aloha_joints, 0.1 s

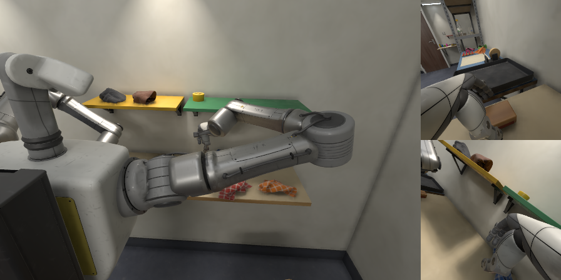R joints 45 106 -38 131 -104 35 -143, 502 -293 208, 29 11 -95, 89 35 31, 38, tips 14 24 134, 25 78 136, 6 78 135, -11 79 131. L joints 105 44 -117 113 -109 89 7, 563 225 51, 44 3 -90, -3 -100 -5, 73, tips 11 -6 134, 25 -95 136, 7 -96 136, -11 -96 132. Torso joints 641. Base. Camera -327 -362 622, 91 4 -42, 5 -100 2
[1.837, 0.771, -2.034, 1.967, -1.911, 1.552, 0.119, 0.70, 0.011, -0.006, 0.134, 0.025, -0.095, 0.136, 0.007, -0.096, 0.136, -0.011, -0.096, 0.132, 0.790, 1.846, -0.665, 2.279, -1.806, 0.615, -2.495, 0.37, 0.014, 0.024, 0.134, 0.025, 0.078, 0.136, 0.006, 0.078, 0.135, -0.011, 0.079, 0.131, 0.641, 0.000, 0.000, 0.000]

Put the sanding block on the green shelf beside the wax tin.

[1.807, 0.751, -2.040, 1.946, -1.932, 1.543, 0.133, 0.71, 0.012, -0.006, 0.134, 0.025, -0.095, 0.136, 0.006, -0.095, 0.136, -0.011, -0.096, 0.132, 0.790, 1.846, -0.665, 2.279, -1.806, 0.614, -2.495, 0.36, 0.014, 0.024, 0.134, 0.025, 0.078, 0.135, 0.006, 0.078, 0.135, -0.011, 0.079, 0.131, 0.641, 0.000, 0.000, 0.000]
